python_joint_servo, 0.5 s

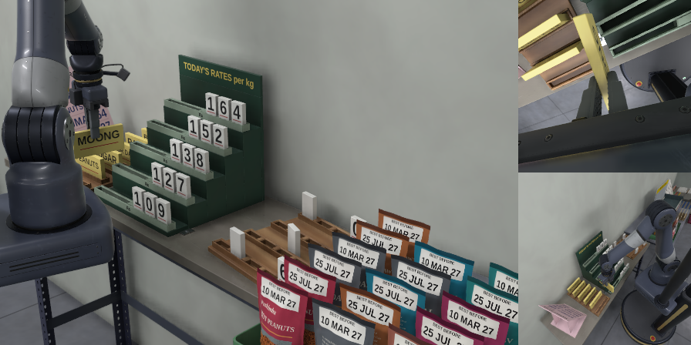R joints -62 29 101 1 50 54, 242 349 164, 0 1 -100, 14 -99 -1, 11. Torso joints 498. Base. Camera -165 -1448 762, 40 84 -37, 90 -43 -2
arm.servo_j([-1.084, 0.510, 1.755, 0.014, 0.866, 0.935])
arm.gripper.move(0.011)
torso.move(0.498)
base.move(0.000, 0.000, 0.000)

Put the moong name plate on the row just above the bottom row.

arm.servo_j([-0.971, 0.521, 1.808, 0.008, 0.806, 1.724])
arm.gripper.move(0.000)
